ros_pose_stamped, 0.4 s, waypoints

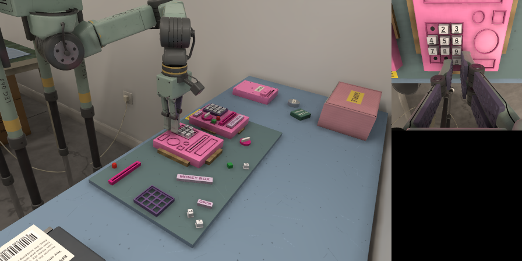R 607 62 60, 1 0 -100, 0 -100 0, 11. Base. Camera 1010 -476 451, -45 73 -52, 83 55 6
pose: {position: {x: 0.6065, y: 0.0621, z: 0.0602}, orientation: {x: 1.000, y: -0.002, z: 0.004, w: 0.001}}
gripper: {position: 0.0111}
base: {forward: 0.0000, left: 0.0000, turn_left: 0.000}

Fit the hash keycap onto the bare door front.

pose: {position: {x: 0.6067, y: 0.0620, z: 0.0583}, orientation: {x: 1.000, y: -0.002, z: 0.004, w: 0.001}}
gripper: {position: 0.0264}
